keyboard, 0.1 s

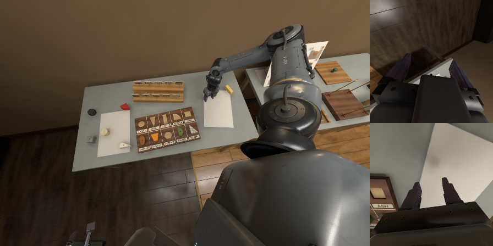R 179 791 509, 0 100 -1, 90 0 44, 50. L -402 650 -255, -51 85 10, -82 -52 22, 94. Base. Head -60 69. Camera 865, 0 93 36, 100 0 0

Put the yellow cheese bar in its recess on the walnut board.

R> d22 f1 w15 q1
